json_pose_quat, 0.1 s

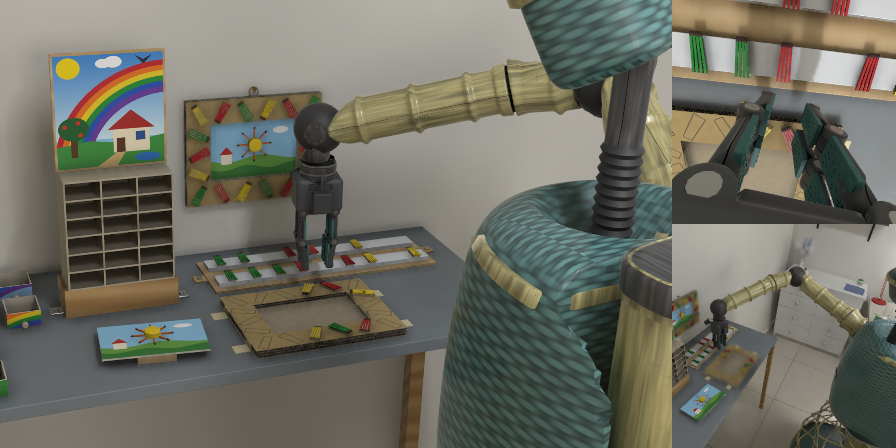R 838 -85 845, -1 0 -100, -30 -95 0, 30. Base. Camera -745 789 1641, 80 -46 -38, -49 -87 4
{"arm": {"position": [0.838, -0.085, 0.845], "rotation": [0.001, -0.989, 0.151, 0.007], "gripper": 0.030}, "base": [0.000, 0.000, 0.000]}

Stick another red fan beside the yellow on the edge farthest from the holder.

{"arm": {"position": [0.890, -0.112, 0.844], "rotation": [0.004, -0.994, 0.108, 0.002]}}
